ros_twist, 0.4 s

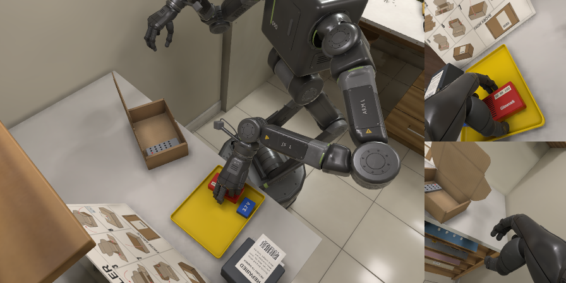R 442 -217 1005, 19 8 -98, 93 30 21, 41, tips 15 19 124, 24 75 125, 6 75 125, -10 40 66, -21 39 59. L 387 347 850, 0 0 -100, -78 -63 0, 69, tips 15 -5 124, 24 -89 125, 6 -90 125, -10 -40 66, -21 -39 60. Base. Camera 572 712 1664, -20 -55 -81, -94 33 1

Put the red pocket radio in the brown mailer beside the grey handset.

right_twist: {linear: {x: 0.000, y: 0.000, z: 0.000}, angular: {x: 0.00, y: 0.00, z: 0.00}}
right_gripper: {position: 0.041}
right_thumb: {thumb_x: 0.000, thumb_y: 0.000, thumb_z: 0.000}
right_index: {index_x: 0.000, index_y: 0.000, index_z: 0.000}
right_middle: {middle_x: 0.000, middle_y: 0.000, middle_z: 0.000}
right_ring: {ring_x: 0.000, ring_y: 0.000, ring_z: 0.000}
right_little: {little_x: 0.000, little_y: 0.000, little_z: 0.000}
left_twist: {linear: {x: 0.000, y: 0.000, z: 0.000}, angular: {x: 0.00, y: 0.00, z: 0.00}}
left_gripper: {position: 0.059}
left_thumb: {thumb_x: 0.000, thumb_y: -0.019, thumb_z: 0.000}
left_index: {index_x: 0.000, index_y: 0.015, index_z: 0.000}
left_middle: {middle_x: 0.000, middle_y: 0.018, middle_z: 0.000}
left_ring: {ring_x: 0.000, ring_y: 0.000, ring_z: 0.000}
left_little: {little_x: 0.000, little_y: 0.000, little_z: 0.000}
cmd_vel: {linear: {x: 0.000, y: 0.000}, angular: {z: 0.000}}
